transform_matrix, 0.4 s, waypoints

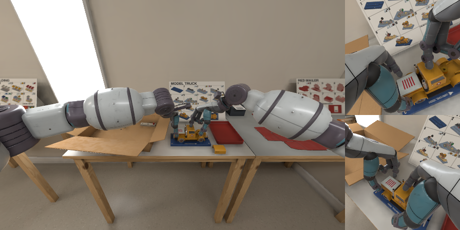R 791 -124 114, -23 37 -90, 92 38 -8, 45, tips 21 12 153, 22 102 155, 9 54 93. L 828 -23 77, 0 -18 -98, -100 1 0, 38, tips 21 -18 153, 21 -98 155, 9 -54 93. Base. Head 0 28. Camera 264 0 469, 88 0 -47, 0 -100 0
right matrix: -0.317 0.920 -0.228 0.791 0.847 0.383 0.368 -0.124 0.426 -0.077 -0.901 0.114; gripper: 0.045; thumb: 0.021 0.012 0.153; index: 0.022 0.102 0.155; middle: 0.009 0.054 0.093
left matrix: -0.007 -1.000 -0.005 0.828 -0.983 0.008 -0.183 -0.023 0.183 0.003 -0.983 0.077; gripper: 0.038; thumb: 0.021 -0.018 0.153; index: 0.021 -0.098 0.155; middle: 0.009 -0.054 0.093
base: 0.000 0.000 0.000
head: -0.001 0.488

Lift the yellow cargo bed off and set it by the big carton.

right matrix: -0.312 0.919 -0.241 0.790 0.850 0.384 0.362 -0.124 0.425 -0.092 -0.900 0.107; gripper: 0.047; index: 0.020 0.105 0.155; middle: 0.009 0.054 0.092
left matrix: -0.007 -1.000 -0.005 0.829 -0.983 0.008 -0.183 -0.023 0.183 0.003 -0.983 0.066; index: 0.021 -0.099 0.155; middle: 0.009 -0.055 0.093
